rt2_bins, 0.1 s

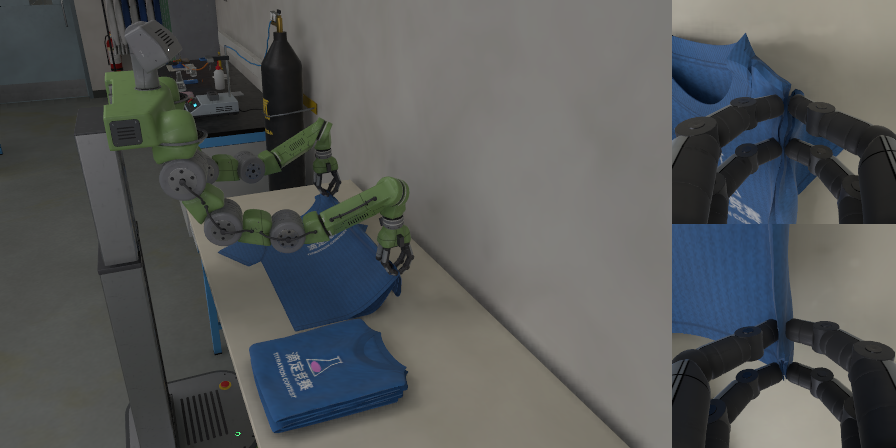R 639 -301 128, 9 0 -100, 100 0 9, 0, tips 18 -8 144, 18 8 143, -18 8 143, -18 -8 144. L 641 300 127, 9 0 -100, 100 0 9, 1, tips 18 10 144, 18 -7 144, -18 -8 144, -18 9 144. Base. Camera -1 -1530 982, 31 83 -46, 94 -35 0

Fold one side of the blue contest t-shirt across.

0 128 128 137 128 124 128 255 128 128 128 128 128 128 128 128 128 128 128 128 128 128 138 128 124 128 255 128 128 128 128 128 128 128 128 128 128 128 128 128 128 128
